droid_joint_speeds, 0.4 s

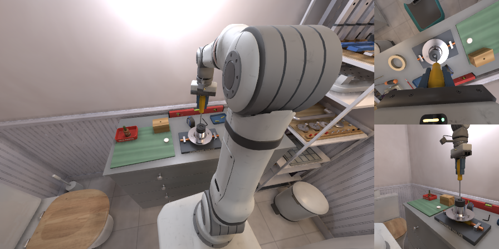R joints 12 4 106 0 70 -166, 478 -88 283, 0 0 -100, 44 90 0, 27. Torso joints 510. Base. Camera 1 127 664, 68 -20 -70, -28 -96 0

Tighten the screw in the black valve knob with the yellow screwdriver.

[0.03, -0.01, 0.04, 0.01, -0.03, -0.11, 1.00, 0.000, 0.000, 0.000, 0.000]
